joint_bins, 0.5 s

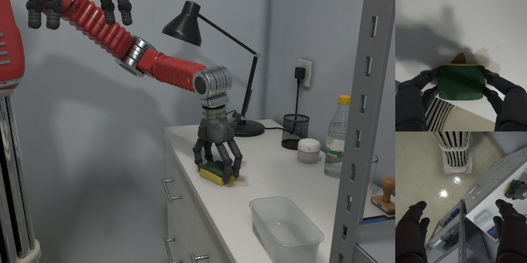R joints 92 7 -69 98 95 -111 3, 395 49 412, 0 0 -100, 0 100 0, 126, tips 18 -74 147, 18 74 147, -18 74 147, -18 -74 147. L joints 15 51 -27 97 -134 88 3, 429 431 24, 4 9 -99, 94 -33 1, 75, tips 18 46 146, 18 -45 147, -18 -45 147, -18 46 147. Torso joints 561. Camera 838 -370 424, -48 82 -31, 86 51 0

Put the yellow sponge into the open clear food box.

128 128 128 129 128 128 128 255 128 128 128 128 128 128 128 128 128 128 128 128 140 134 130 94 139 116 98 121 128 128 128 128 128 128 128 128 128 128 128 128 128
